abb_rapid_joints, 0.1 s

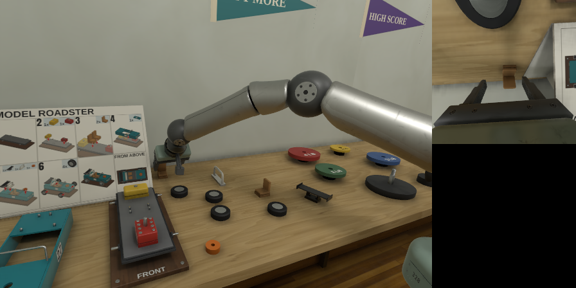R joints 28 65 11 54 -58 36 -108, 759 -401 893, 36 -57 -74, 84 54 0, 78. Torso joints 517. Base. Camera 504 402 1250, 10 -95 -31, -99 -11 3
MoveAbsJ [28.0,65.1,10.9,53.7,-57.9,36.2,-108.3], vmax, fine, tool0;
g_MoveTo 78.3;
Set_torso [517.1];
Set_base [0.0,0.0,0.0];

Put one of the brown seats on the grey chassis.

MoveAbsJ [27.9,65.4,10.6,53.5,-58.2,35.9,-108.0], vmax, fine, tool0;
